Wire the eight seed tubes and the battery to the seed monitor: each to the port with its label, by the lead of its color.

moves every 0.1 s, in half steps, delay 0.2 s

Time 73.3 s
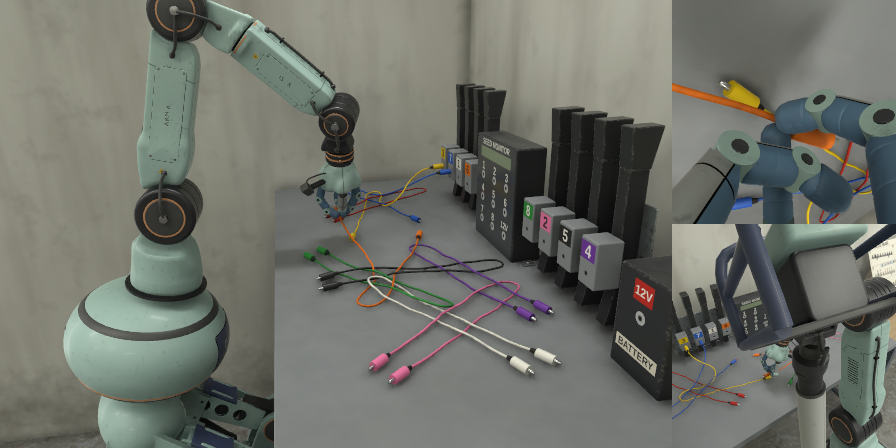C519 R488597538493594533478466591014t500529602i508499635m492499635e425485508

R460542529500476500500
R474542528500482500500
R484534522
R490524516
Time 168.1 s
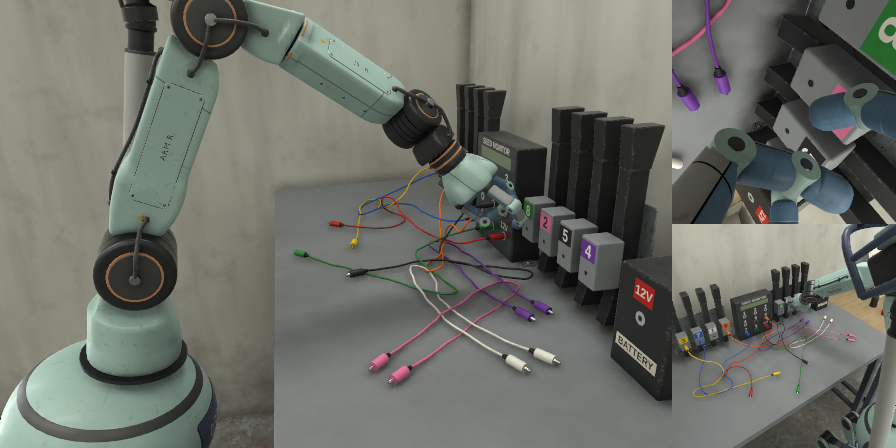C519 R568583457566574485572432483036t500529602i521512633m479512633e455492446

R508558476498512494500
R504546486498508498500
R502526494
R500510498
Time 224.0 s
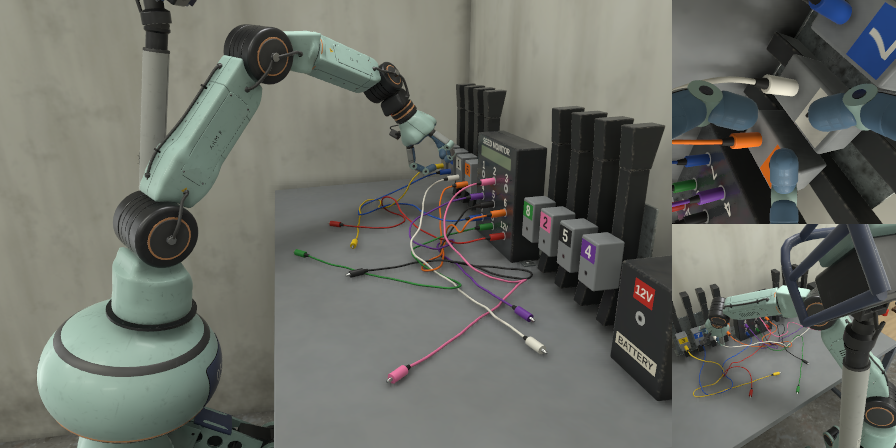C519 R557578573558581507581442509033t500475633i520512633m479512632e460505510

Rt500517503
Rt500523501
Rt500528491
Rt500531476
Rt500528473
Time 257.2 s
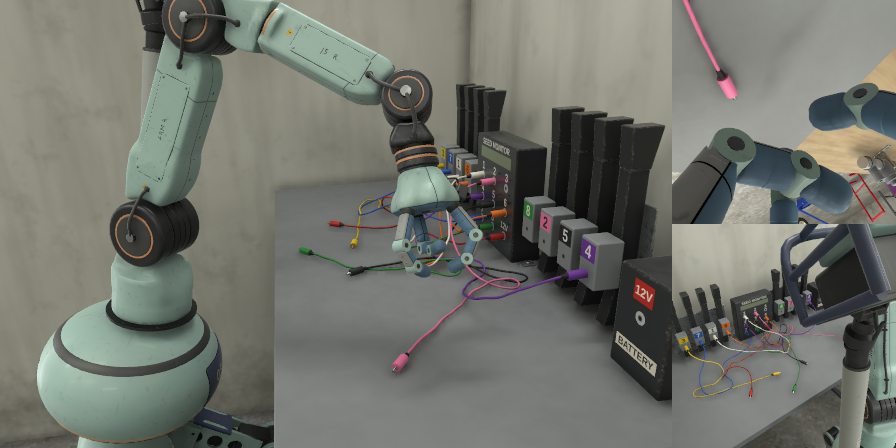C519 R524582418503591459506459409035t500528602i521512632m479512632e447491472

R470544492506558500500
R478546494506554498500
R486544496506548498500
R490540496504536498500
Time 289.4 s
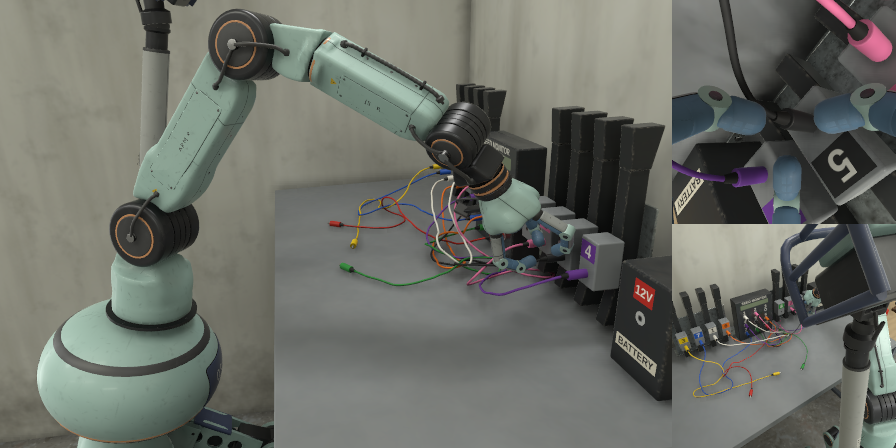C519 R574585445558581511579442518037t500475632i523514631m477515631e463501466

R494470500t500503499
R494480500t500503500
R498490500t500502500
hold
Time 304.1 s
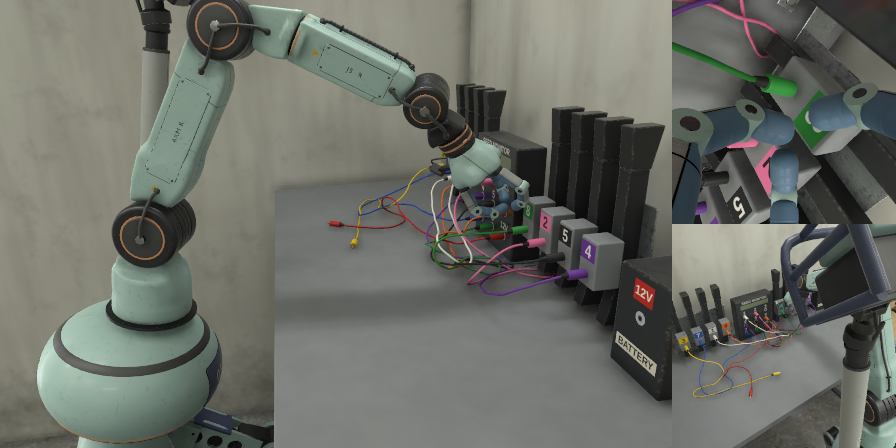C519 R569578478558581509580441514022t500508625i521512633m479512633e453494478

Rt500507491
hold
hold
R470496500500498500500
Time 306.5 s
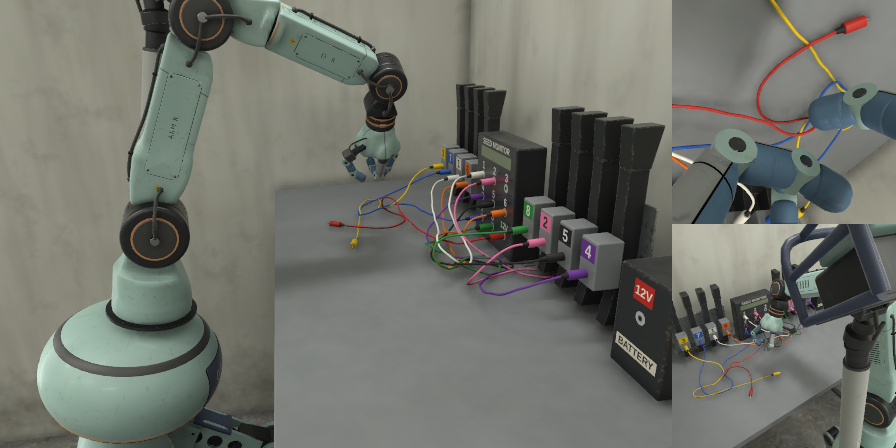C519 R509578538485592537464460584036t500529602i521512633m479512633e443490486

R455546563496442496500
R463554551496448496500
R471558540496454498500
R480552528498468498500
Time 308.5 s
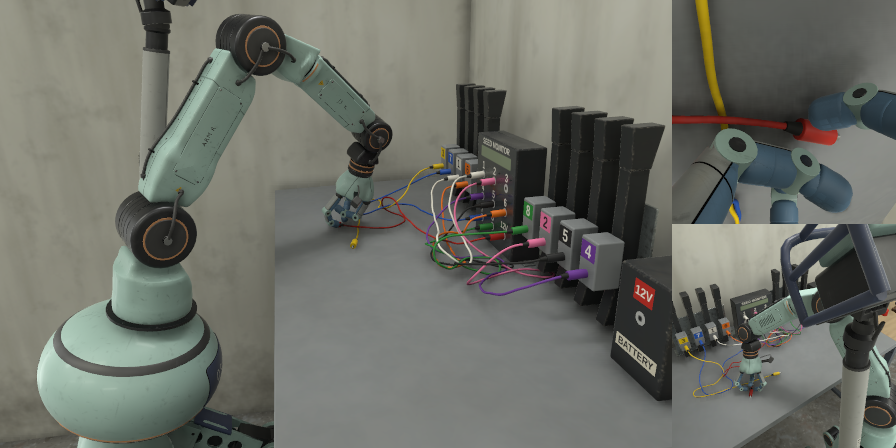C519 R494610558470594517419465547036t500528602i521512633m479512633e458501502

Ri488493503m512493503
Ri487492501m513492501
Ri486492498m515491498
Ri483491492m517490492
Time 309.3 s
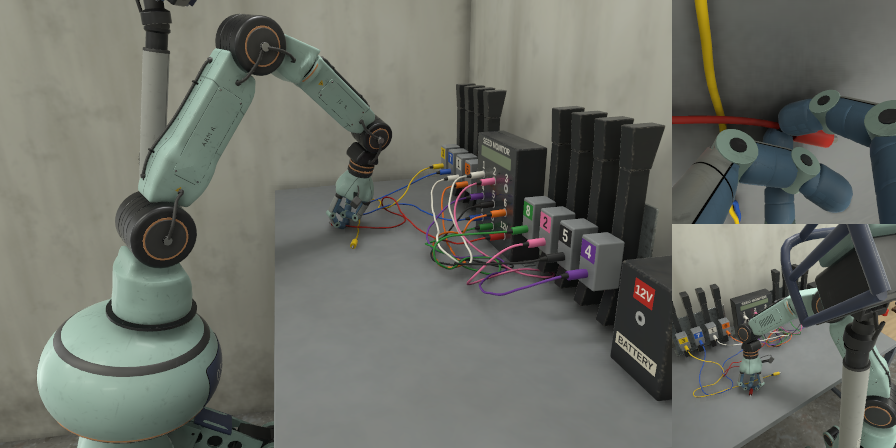C519 R494610558470594517419466547014t500528603i508499634m492499635e458501502

hold
hold
hold
R500472498
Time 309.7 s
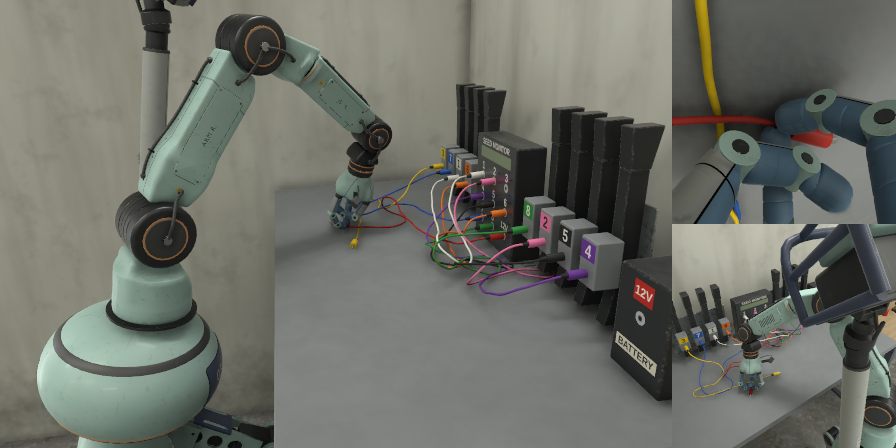C519 R494610558470594517419466547014t500529602i508499635m492499635e458501502

R502446496500504500500
R502448490500518500500
R504460486500536500500
R504468480500548500500
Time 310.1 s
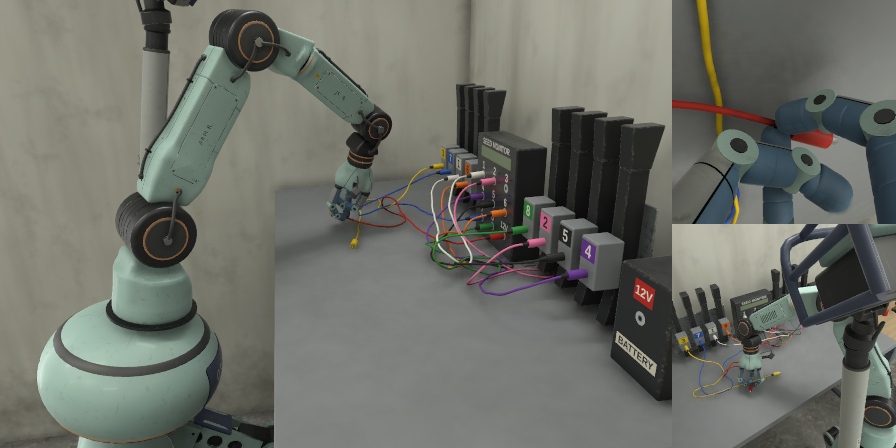C519 R494602557471594519422466552014t500529602i508499635m492499635e454498499

R504468474500556500500
R506470470500558500500
R507472466500560500500
R507476464500562500500
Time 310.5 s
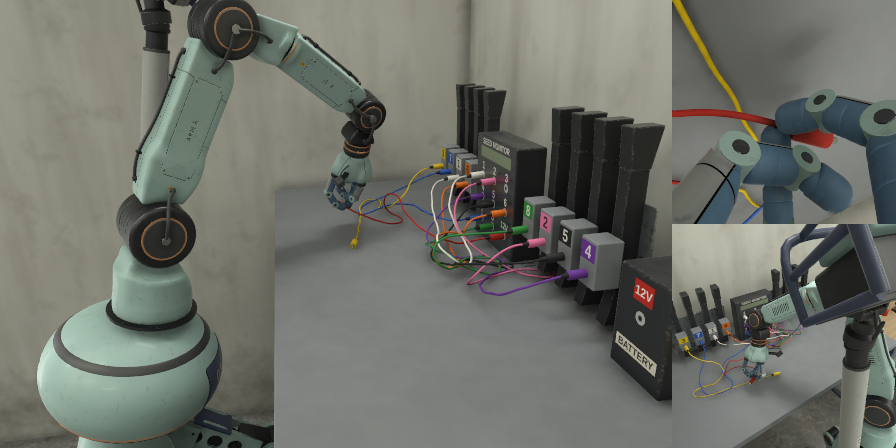C519 R496595551481594529448466578014t500528602i508499635m492499635e446492491

R509480462500562500500
R509482462500560500500
R509484460500560500500
R509486460498562500500
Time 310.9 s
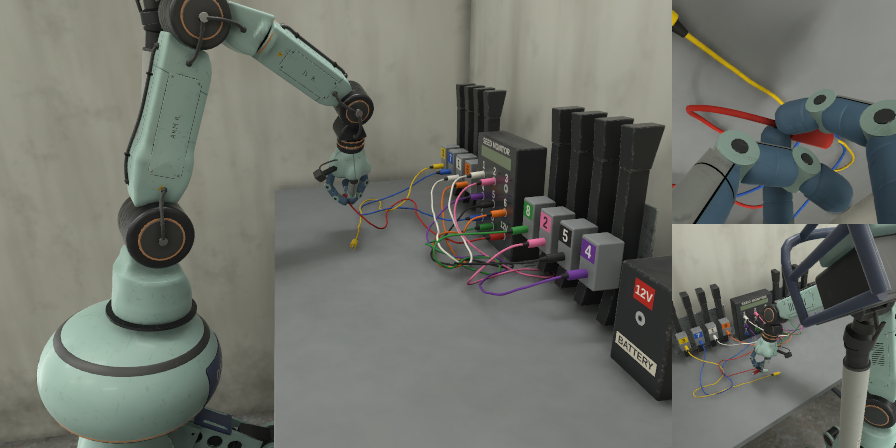C519 R498590544496594534489465593014t500529602i508499635m492499635e437488484

R509486460498562500500
R509486460500562500500
R509486460500560498500
R511486460498562500500
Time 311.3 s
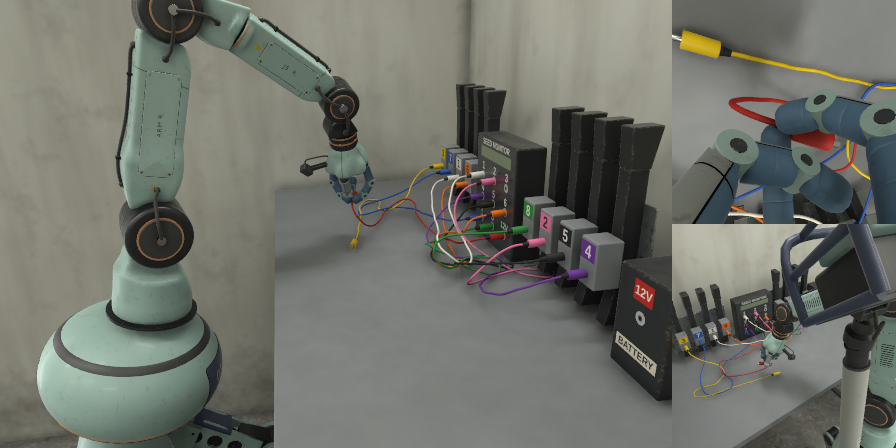C519 R500587535511594533533466588014t500528602i508499635m492499635e427485479

R511486462498562500500
R511484462500562500500
R509486460500562500500
R511486460500564500500
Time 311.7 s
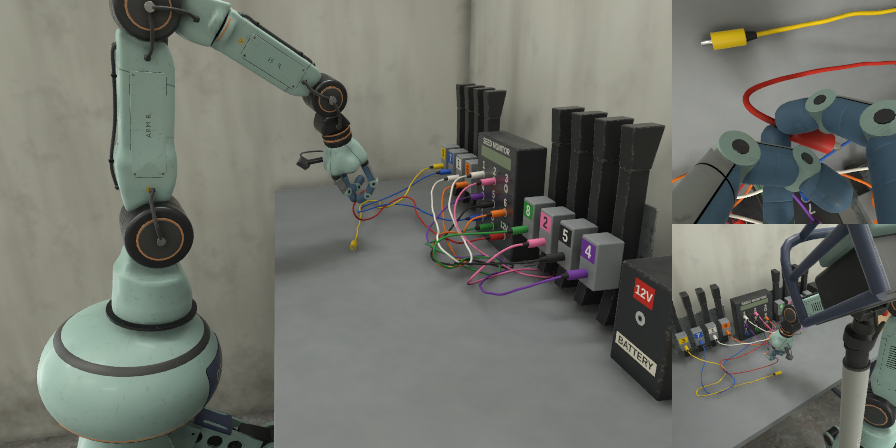C519 R503584526525594524568466564014t500529602i508499635m492499635e420484476

R511486462500562500500
R511484462500562498500
R511484460498564498500
R511486462498564500500
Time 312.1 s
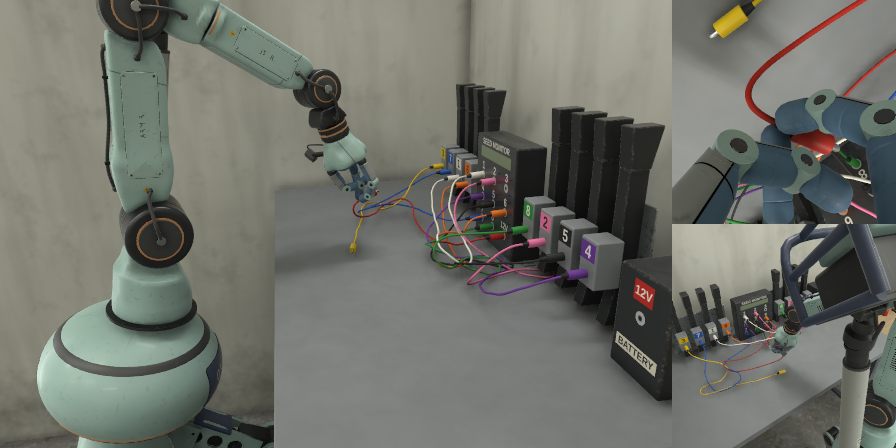C519 R506581517533594510590466527014t500529602i508499635m492499635e417484474

R511488462500562500500
R511488464500560500500
R511486464500556500500
R511488468500550500500
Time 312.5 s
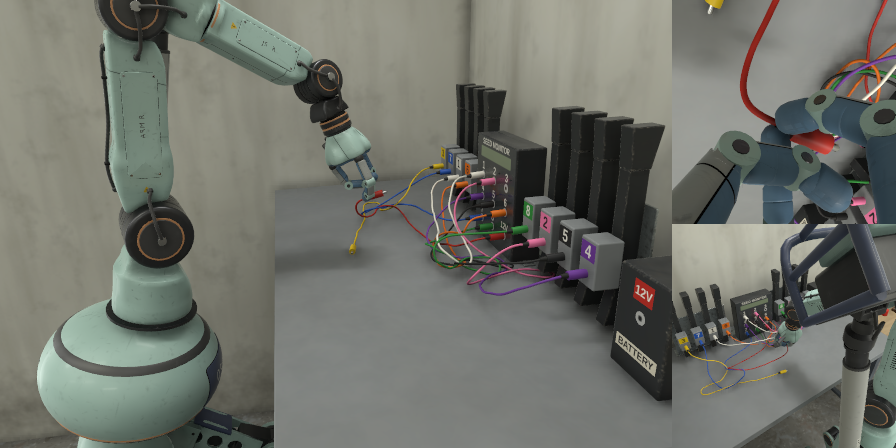C519 R508578507533594492592466478014t500529602i508499635m492499635e418484474

R511490468500544500500
R519496450498532500500
R529500426498522500500
R533500411500518500500
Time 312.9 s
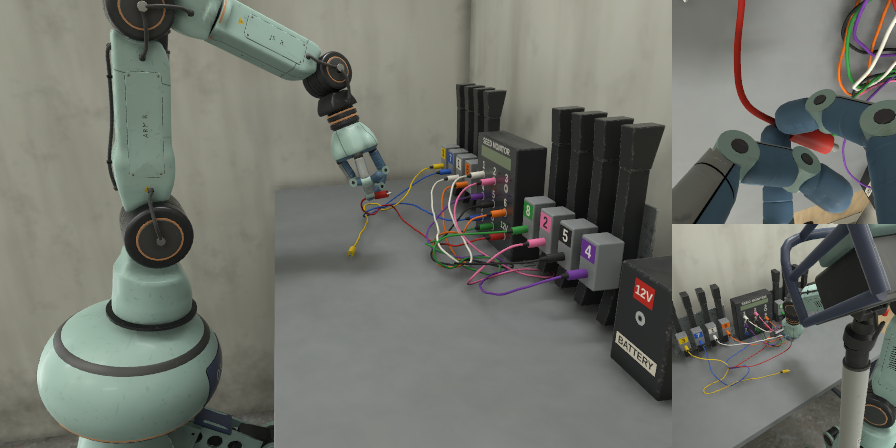C519 R511576500530594484582466455014t500529602i508499635m492499635e420484476

R536500403500518498500
R538500401498518498500
R538500399498518500500
R538500401498518500500
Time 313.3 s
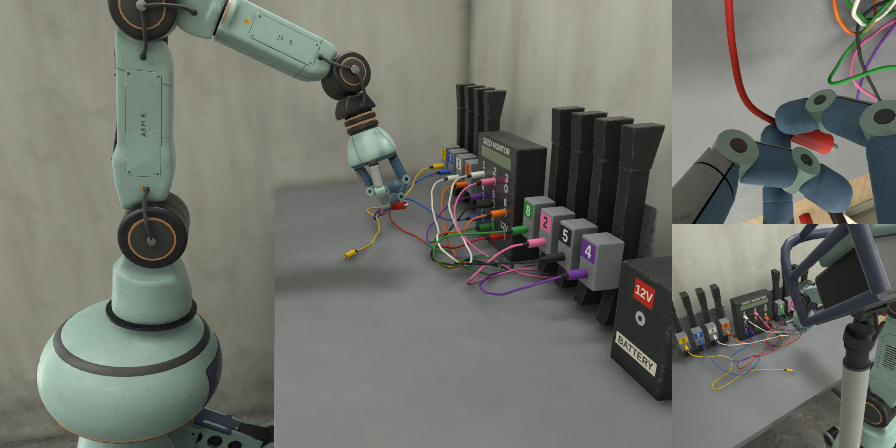C519 R520576476527594479574466442014t500528602i508499635m492499635e423484479

R538500401498520500500
R538500403498520500500
R538500405498518500500
R533500415498516498500
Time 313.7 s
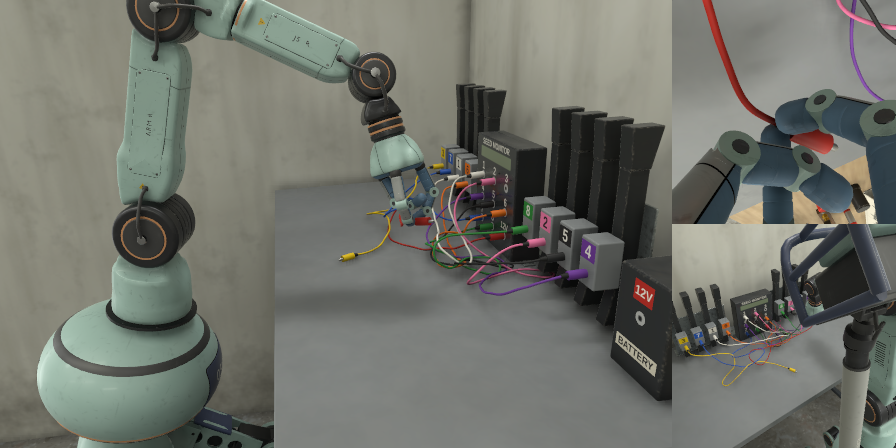C519 R528576458523594476566467433014t500529602i508499635m492499635e433486479

R527500424498514498500
R523500440498512498500
R519500454498508500500
R510500474498504500500
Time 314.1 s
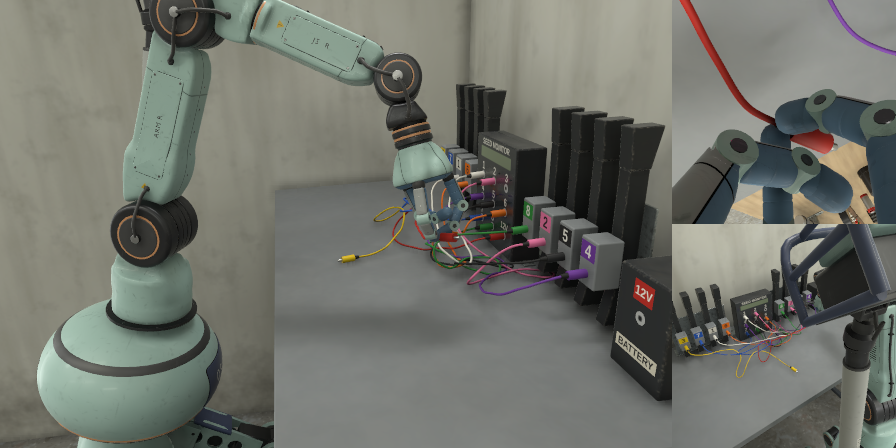C519 R534577441521594474558466426014t500529602i508499635m492499635e442489477

hold
hold
hold
hold
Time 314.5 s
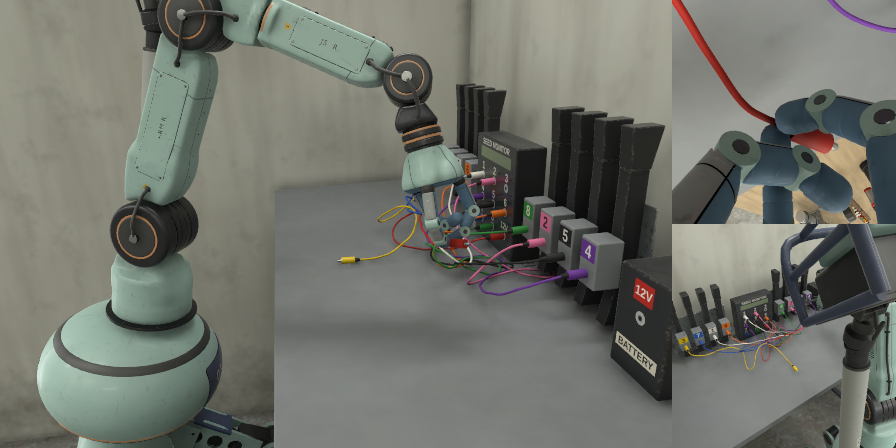C519 R536577438521594473557466425014t500528602i508499635m492499635e443490476

B500499500
B500494500
B500487500
R500500496502500500500 B500479500
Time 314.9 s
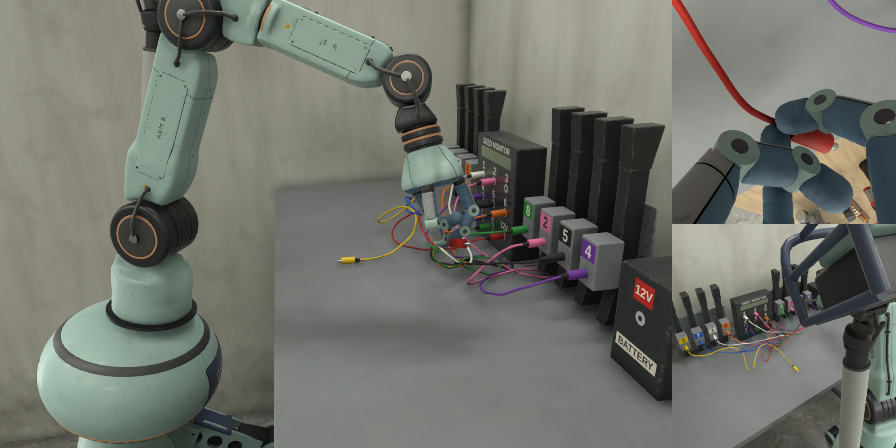C519 R536576437521594472557465426014t500529602i508499635m492499635e444490475

B500474500
B500470500
B500469500
B500470500
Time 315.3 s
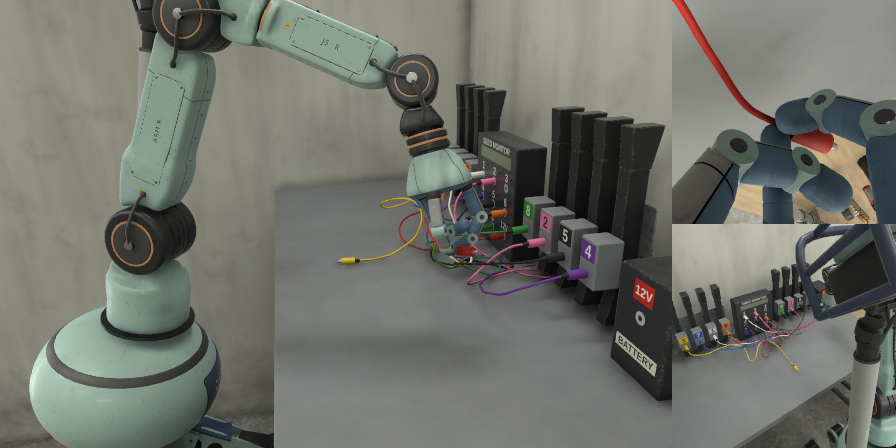C519 R537576426521594473557466425014t500528602i508499635m492499635e445490464

B500474500
B500480500
B500488501
hold
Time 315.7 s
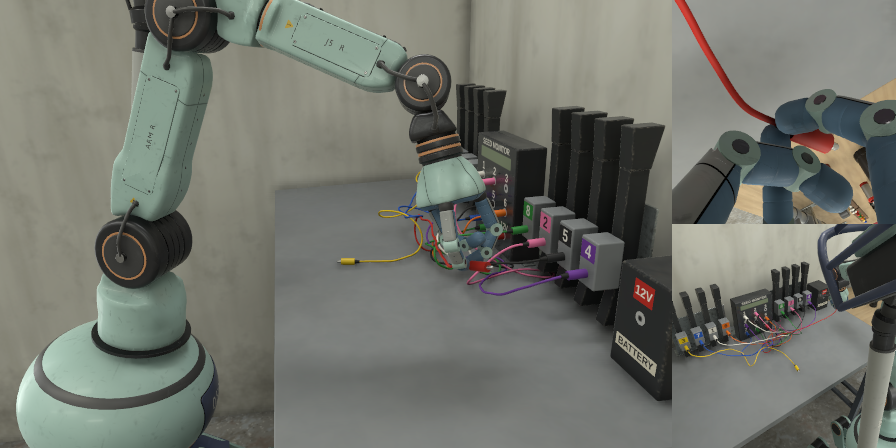C519 R539576415521594473557466425014t500529602i508499635m492499635e446490453

hold
hold
hold
hold
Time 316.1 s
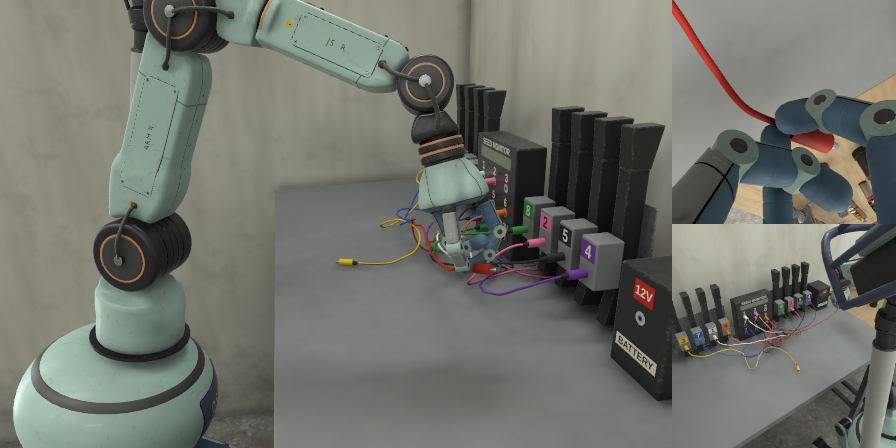C519 R539576415521594473557466425014t500529602i508499635m492499635e446490452

hold
hold
hold
hold
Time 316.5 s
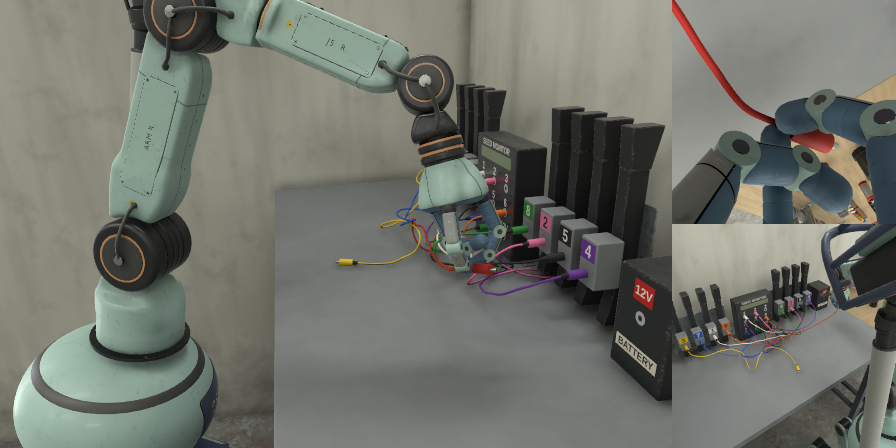C519 R539576414521594473557466425014t500528602i508499635m492499635e446490452

hold
hold
hold
hold
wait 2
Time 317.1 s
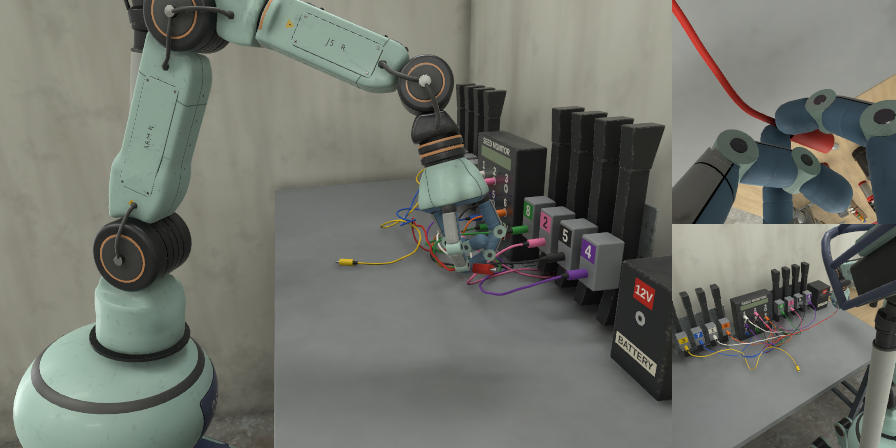C519 R539576414521594473557466425014t500529602i508499635m492499635e446490452

hold
hold
hold
hold
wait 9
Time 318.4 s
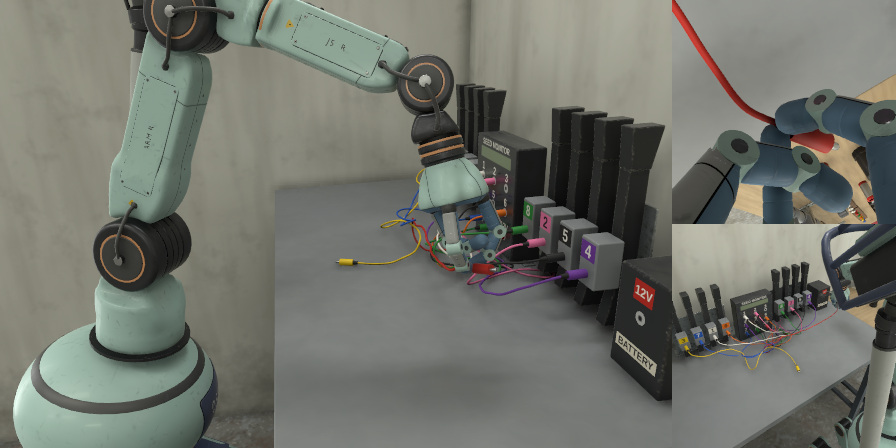C519 R539576414521594473557466425014t500529602i508499635m492499635e446490452

hold
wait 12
R516504480
R533510457500498500500
R547518439500494500500
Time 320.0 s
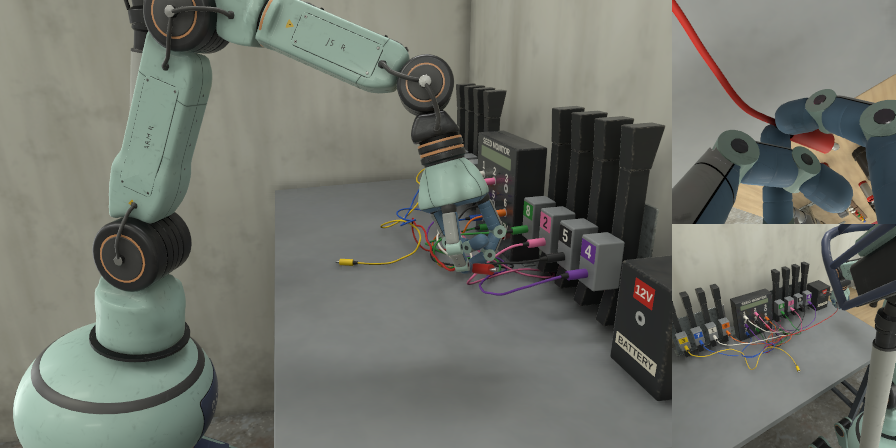C519 R539576414521594473557466425014t500529602i508499635m492499635e448490451

R553518429500492500500
R557518425500490500500
R555518427498490500500
R551516433
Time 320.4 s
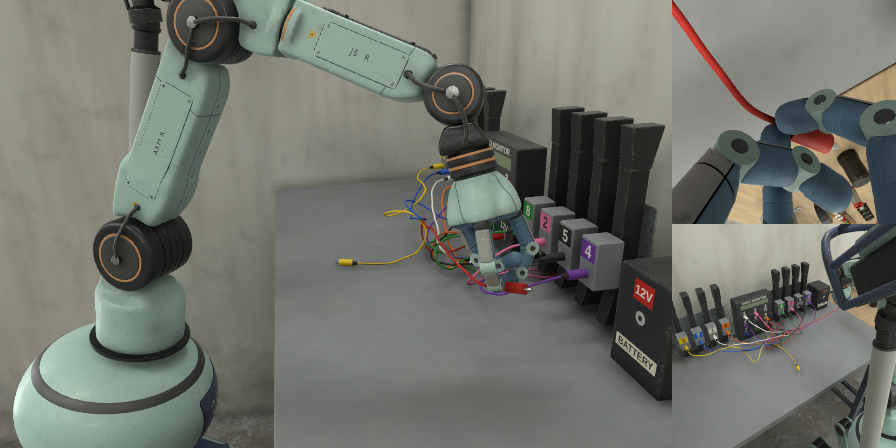C519 R550580400521594474561467428014t500528602i508499635m492499635e460497444

R545514441
R535510453
R529508464500498498500
R520508486502486500500
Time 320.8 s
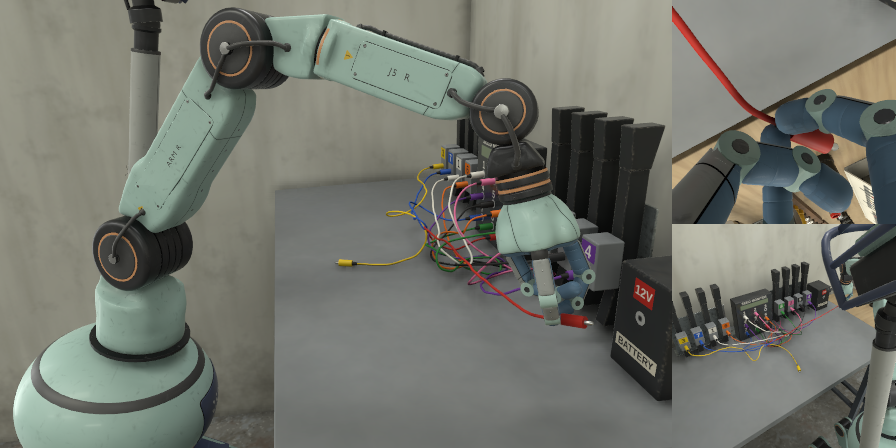C519 R561583387522594475563467430014t500529602i508499635m492499635e471505436

R512508508502472502500
R508508518502466502500
R508508520502466502500
R508510518502466504500
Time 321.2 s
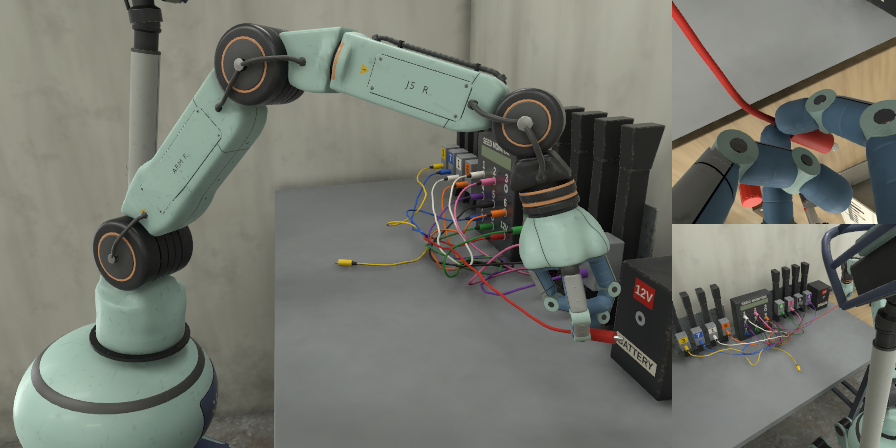C519 R565585385525595479573468439014t500529602i508499635m492499635e473507434

R508510518504466506500
R510508518504466506500
R512508518502466504500
R510508518502466504500
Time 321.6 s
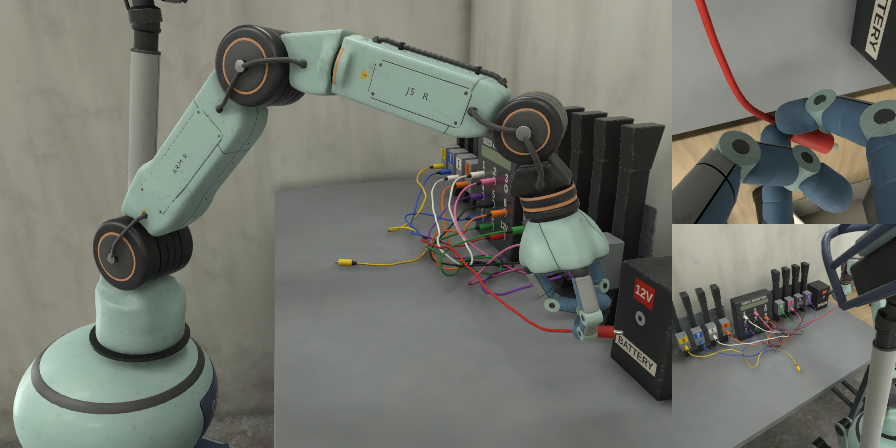C519 R567587390526596488587472459014t500529602i508499635m492499635e474509433

R510508518502466504500
R512508516502466504500
R514508516502466506500
R514508516500466506500
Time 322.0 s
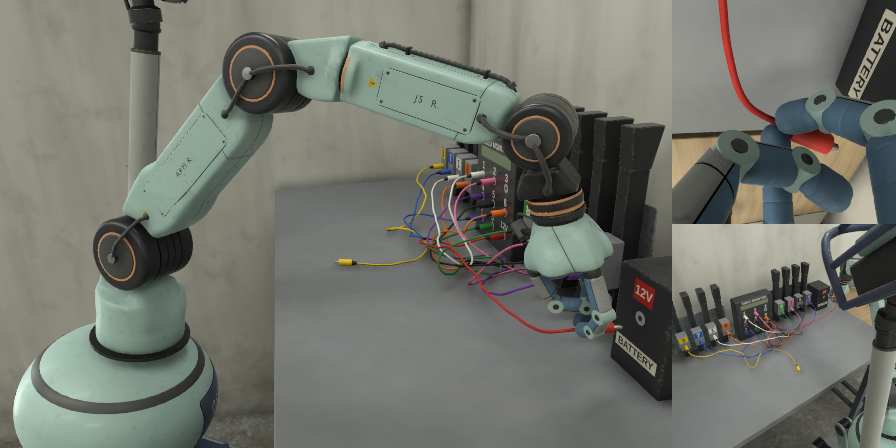C519 R569588394525597495595475483014t500529602i508499635m492499635e477512432

R516508514500468504500
R520508510500474504500
R522508508500482504500
R514504506
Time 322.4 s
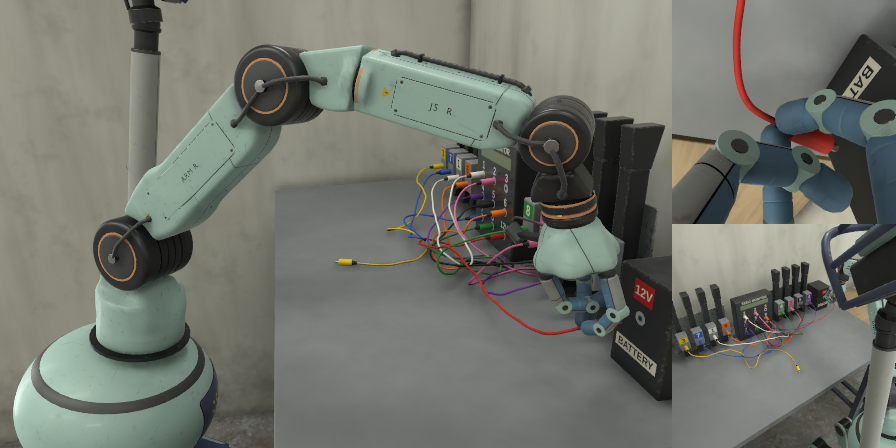C519 R572590397522598501597478507014t500528602i508499635m492499635e481517431

R504500502
hold
hold
hold
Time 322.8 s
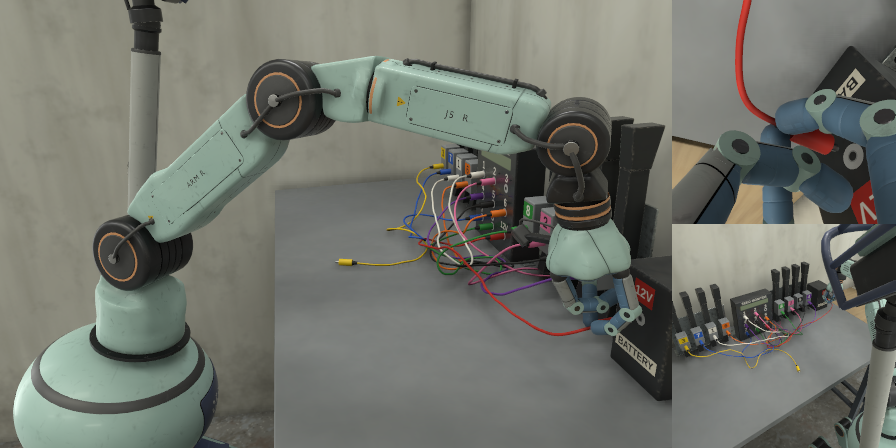C519 R574591398520598502597480512014t500529602i508499635m492499635e483519430

hold
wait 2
R506498498502494502500
R512498496502490502500
R514498496500492502500
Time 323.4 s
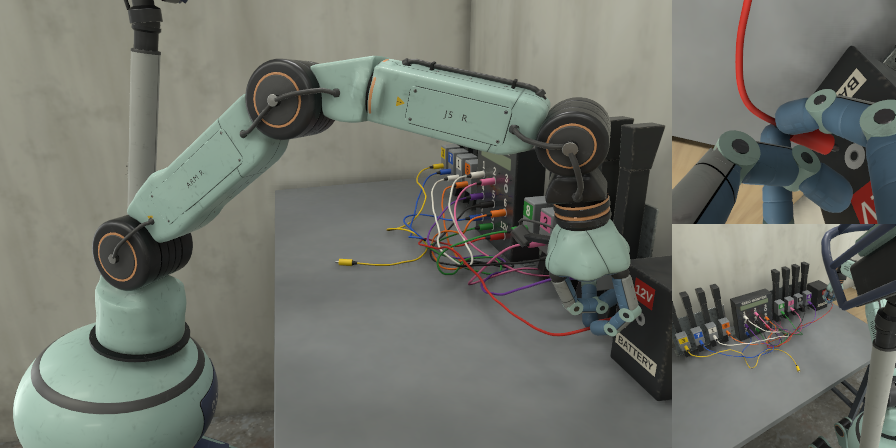C519 R575591398520598503597480513014t500528602i508499635m492499635e483520430

R514500500
R514500502
R512500502
R510500502
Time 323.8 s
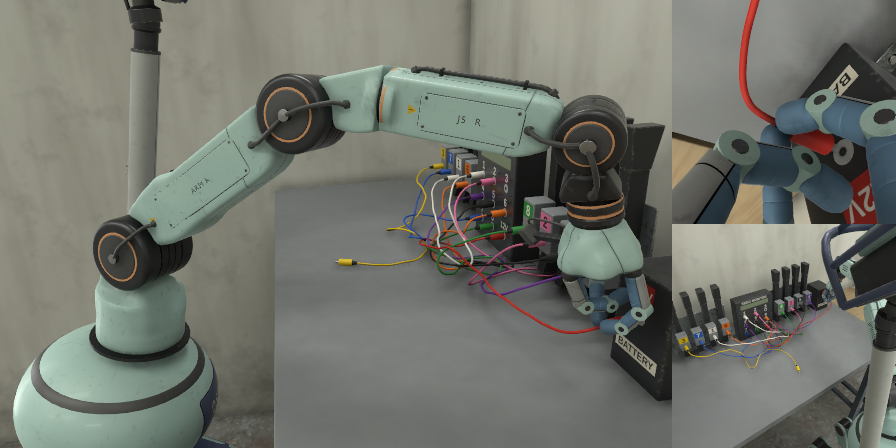C519 R578591398519598504597481517014t500529602i508499635m492499635e486524429

R510498500
hold
R504500500
hold
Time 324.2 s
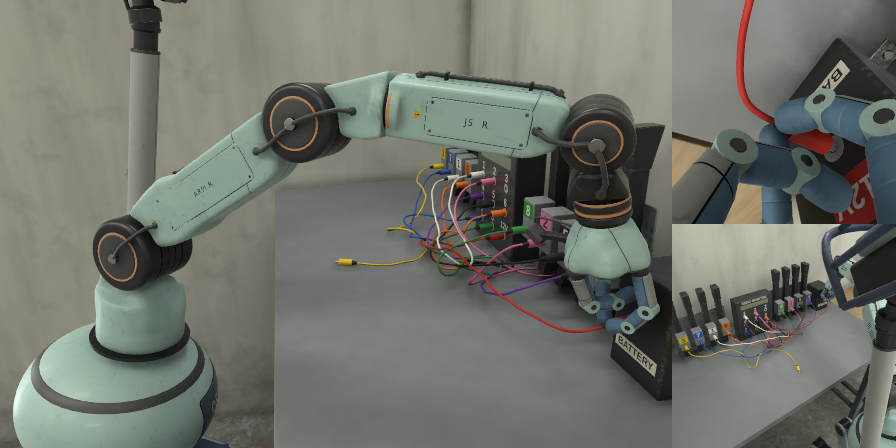C519 R579590398519598504597481517014t500529602i508498635m492498635e487526428

hold
hold
R504496500502500484500
R508494502505500468500
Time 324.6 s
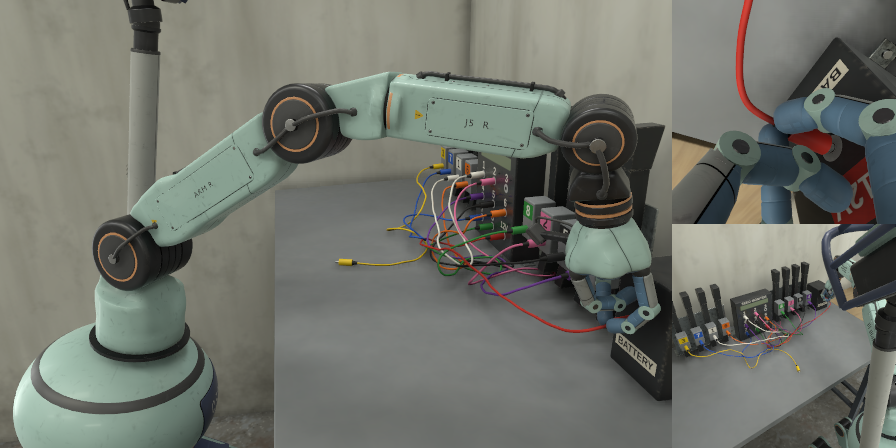C519 R580590398519598504597481517014t500529602i508498635m492497635e488526428

R508492502505500460500
R512496502505500460500
R514498502505500460500
R516498502503500462500m515504492
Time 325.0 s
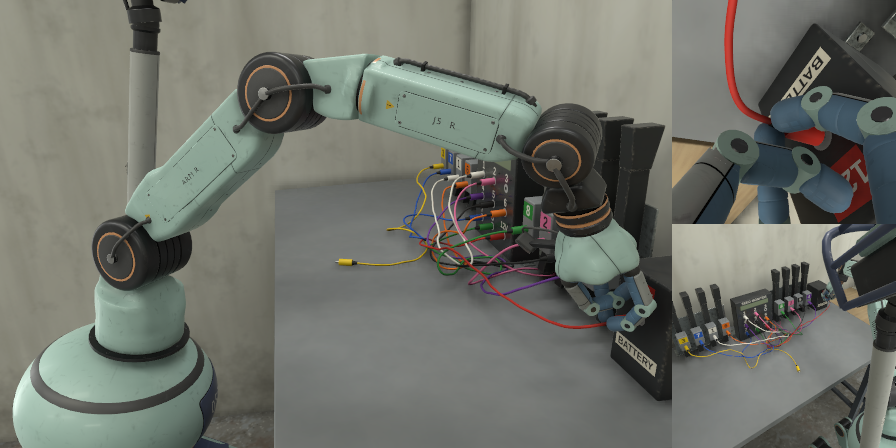C519 R581590399543590508589457515017t500529602i509495634m493494633e478514431

R516496498500500476500
R520496500500500490500i484505493m515507494
R524496502
R526496502i484505493m516507493
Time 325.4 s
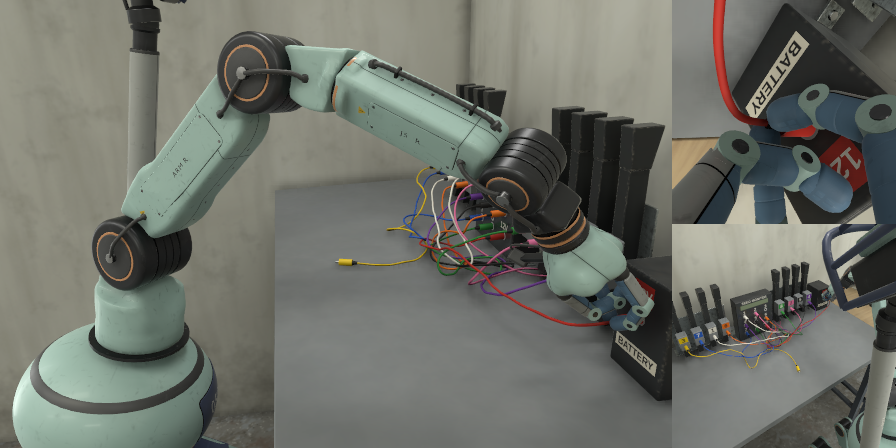C519 R583589399558581509580442515019t500528602i509492632m492491631e475510431

hold
hold
hold
R516500504
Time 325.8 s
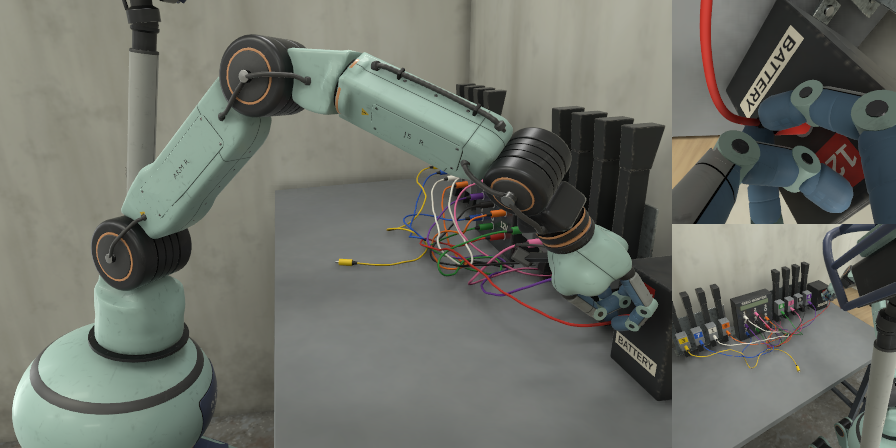C519 R584589399558581509580442515023t500529602i509489630m493487629e476511431

R506500502
R496502502
R484502500
R478502500
R484500500
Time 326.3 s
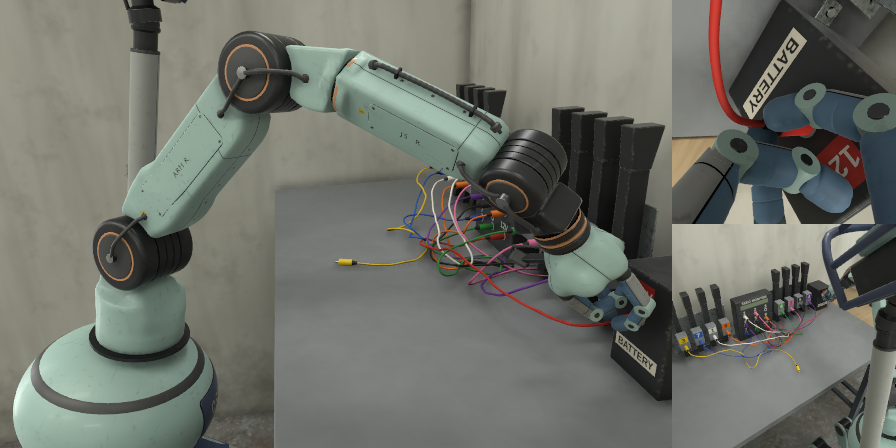C519 R582589399558581509579441515017t500528602i508495633m492493633e474509432

hold
hold
hold
Rt500476523i504506496m495507497
Rt500448530i515513495m484515496
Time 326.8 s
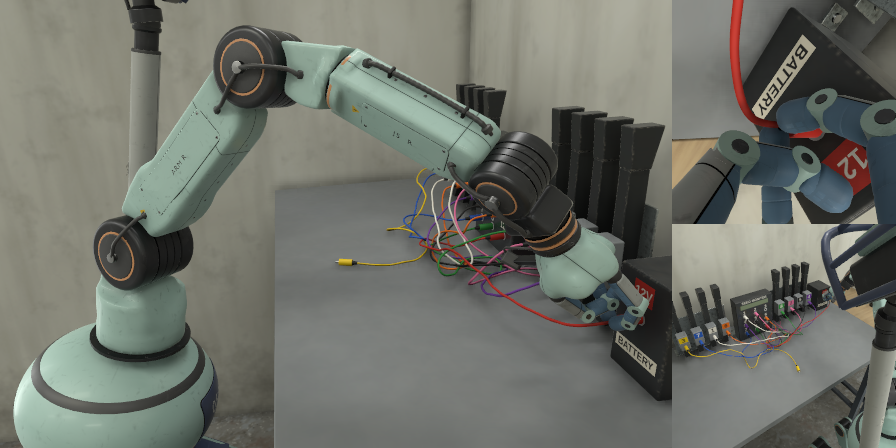C519 R581590399558581509580441515014t500529602i509499635m492498635e473508432

Ri516515495m482517496
R498496500t500469510i512511498m487513498
R498488500t500483504i503503501m497504501
R496476498t500488503i499499502m502499502
